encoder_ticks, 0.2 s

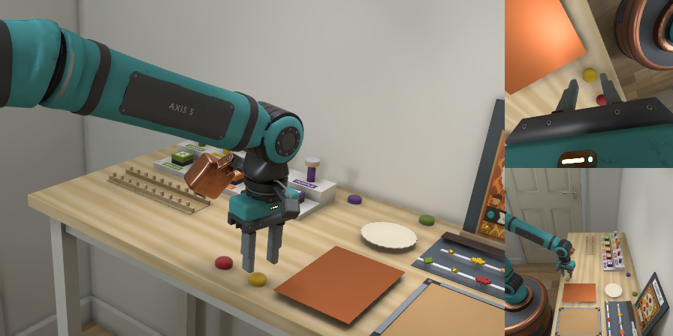R joints 17 -9 121 0 68 -90, 516 -142 846, 0 0 -100, -95 31 0, 41. Base. Camera -275 -630 1380, 78 51 -37, 56 -83 5
2246,1943,3427,2051,2820,1028,41,0,0,2048

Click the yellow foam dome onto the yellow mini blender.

2242,1949,3444,2051,2798,1031,41,0,0,2048
